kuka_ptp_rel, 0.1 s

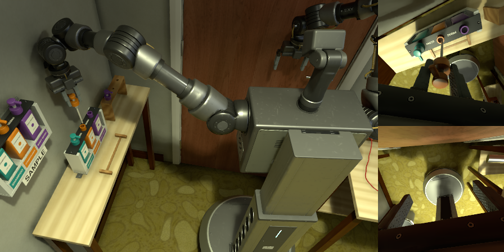R joints 148 1 -136 110 -30 42 -162, 452 -68 290, 0 0 -100, 0 -100 0, 110. L joints -12 129 -51 57 -70 68 94, 170 804 314, -10 -10 -99, 70 -71 0, 31. Torso joints 687. Base. Camera -594 380 1107, 64 -1 -77, 2 -100 3

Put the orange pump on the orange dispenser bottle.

R: PTP_REL {A1 -0.03, A2 -0.05, A3 0.00, A4 -0.06, A5 0.00, A6 0.02, A7 0.00}
L: PTP_REL {A1 -0.11, A2 -0.02, A3 -0.07, A4 -0.02, A5 0.23, A6 0.10, A7 0.15}
L: GRIP(0.9)
